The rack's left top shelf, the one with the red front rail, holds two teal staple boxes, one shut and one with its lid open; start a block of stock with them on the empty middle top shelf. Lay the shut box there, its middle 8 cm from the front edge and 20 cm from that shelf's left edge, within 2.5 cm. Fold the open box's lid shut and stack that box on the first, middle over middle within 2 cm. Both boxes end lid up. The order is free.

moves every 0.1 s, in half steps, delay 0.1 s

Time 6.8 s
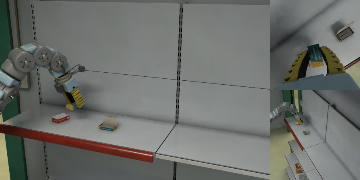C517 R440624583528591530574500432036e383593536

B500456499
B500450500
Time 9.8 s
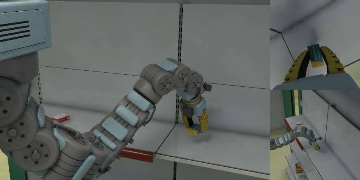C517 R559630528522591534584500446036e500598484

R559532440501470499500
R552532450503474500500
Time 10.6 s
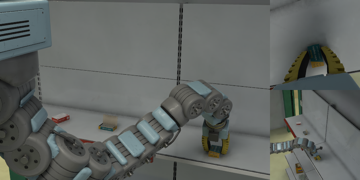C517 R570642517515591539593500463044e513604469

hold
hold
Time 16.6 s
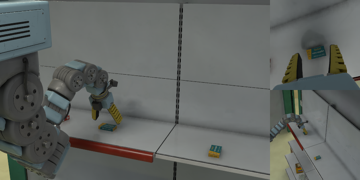C517 R471635569517592536591500459083e429603507

R504516507
R503522506
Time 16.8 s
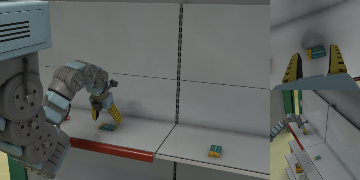C517 R471636569517592536591500459083e429604507

R500522503500498500500
R500522500
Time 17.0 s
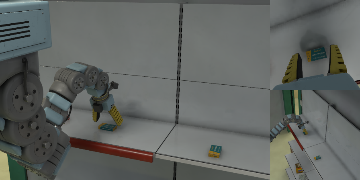C517 R471638570517592536591500459084e430605507

R501520499
R501512499
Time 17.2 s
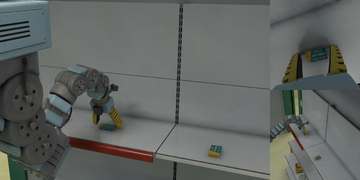C517 R471642570516592536592500460083e430608506

hold
R499498501500500500477
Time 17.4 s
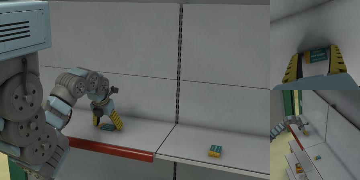C517 R472643570516592536592500460084e430608506

hold
R500500500
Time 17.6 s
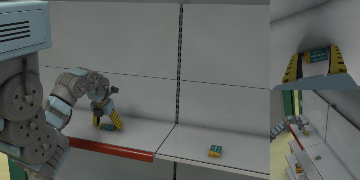C517 R471643570516592536592500460082e430608506

hold
hold
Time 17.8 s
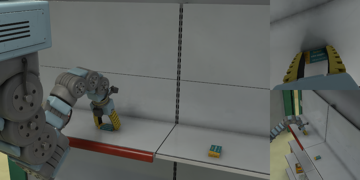C517 R471643570516592536592500460064e430608506

hold
R500498500500500500495
R500492500
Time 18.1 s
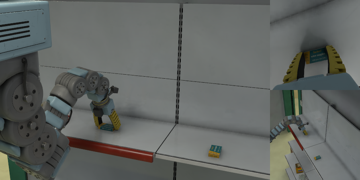C517 R471643570516592536592500460064e430608506

R500482500
R500472500
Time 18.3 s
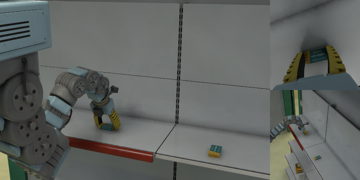C517 R471642570516592536592500460064e430607506

R500466500
R500470500
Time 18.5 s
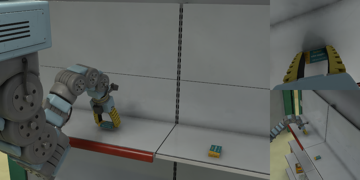C517 R471638570516592536592500460064e430604507

R501478501
R499488501
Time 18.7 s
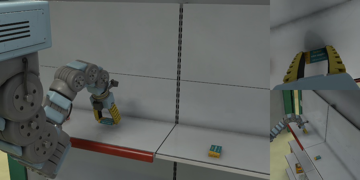C517 R472635570516592536592500460064e430602508

R499496501
R500500500
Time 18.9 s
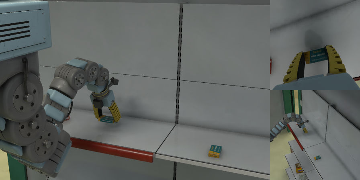C517 R472634570516592536592500460064e430602508

hold
R503498500500502500500
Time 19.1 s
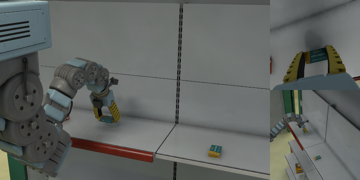C517 R472634570516592536592500460064e430602508

R516496499500506500500
R534492495500510500500
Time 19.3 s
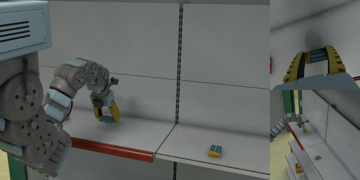C517 R472633570517592536591500459064e431602508

R560488489500518500500e538486502
R581486485500526500500e551482501
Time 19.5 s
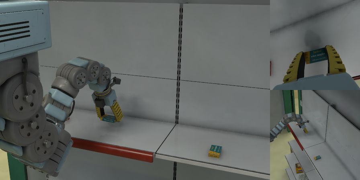C517 R477632569518592535589500454064e435601509

R588488484501532501500e557490501
R588492481501534501500e559498504
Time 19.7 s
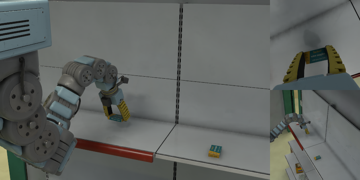C517 R484631568521592533585500447064e439600509

R589496477500534500500e561492499
R589498474500534500500e561490494
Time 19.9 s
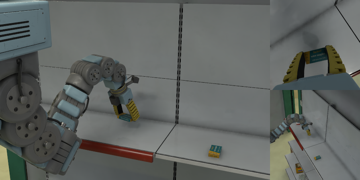C517 R494630566525592531577500436064e446599509

R589496471501536499500e559496498
R589498469501536499500e561496494
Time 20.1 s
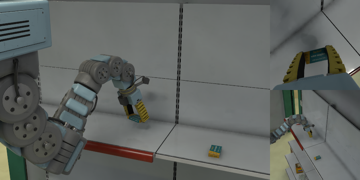C517 R507630562530592526565500424064e456598509

R587498466500534500500e562492489
R584500460500534500500e561496491
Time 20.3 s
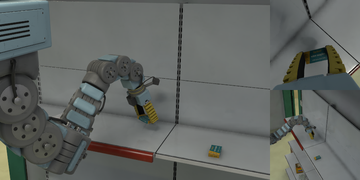C517 R517630559534592521554500416064e463597508

R583498459501536499500e560492487
R580500456500536500500e560492484
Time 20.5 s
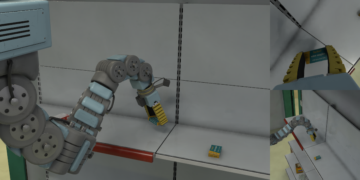C517 R526630554536592517542500409064e470596507

R577500453500534500500e560492484
R574498450500534500500e560488478
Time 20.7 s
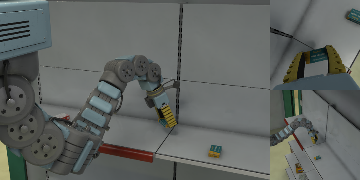C517 R533630551538592512532500405064e474596506

R574498444500534500500e558490477
R570500443500534500500e558488474
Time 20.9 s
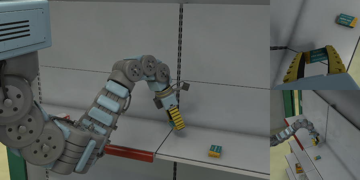C517 R541630545539592507519500402064e480595504

R567500440500536500500e557490475
R567500437500536500500e557490472
